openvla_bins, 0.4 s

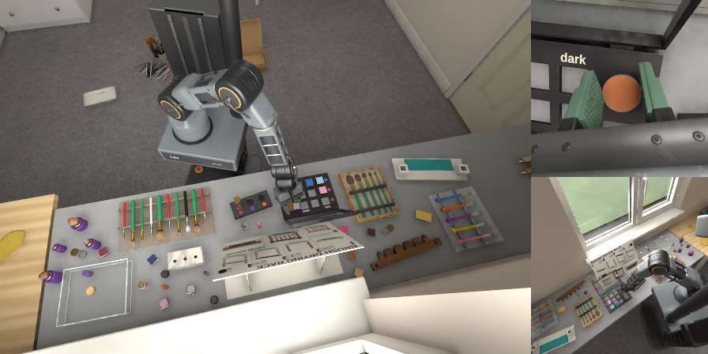R 102 115 1041, 23 78 59, -89 41 -20, 39. Base. Camera 1804, 1 -43 -90

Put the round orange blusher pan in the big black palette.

128 128 130 128 128 128 121 128 128 128
